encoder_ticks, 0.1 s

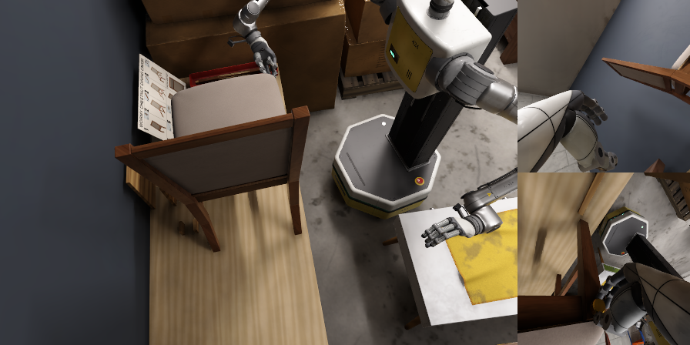R joints 47 73 -45 103 140 -70 143, 561 -215 400, 16 99 0, -55 9 -83, 17, tips 16 32 134, 27 68 136, 7 63 134, -11 46 60. L joints -55 46 12 120 46 45 -8, 313 578 345, 96 12 -27, -28 12 -95, 59, tips 12 -13 134, 25 -89 135, 6 -89 135, -11 -89 131. Torso joints 685. Base. Camera 825 748 1598, -6 -44 -90, -93 34 -10
2579,2882,1535,3220,3646,1249,3677,17,16,32,134,27,68,136,7,63,134,-11,46,60,1420,2569,2182,3412,2573,2560,1953,59,12,-13,134,25,-89,135,6,-89,135,-11,-89,131,685,0,0,2048

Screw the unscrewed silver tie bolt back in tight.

2597,2850,1523,3155,3694,1182,3727,2,15,62,122,23,49,128,7,57,132,-11,46,61,1421,2569,2182,3413,2573,2559,1952,60,13,-13,134,25,-89,135,6,-89,135,-11,-90,131,685,0,0,2048
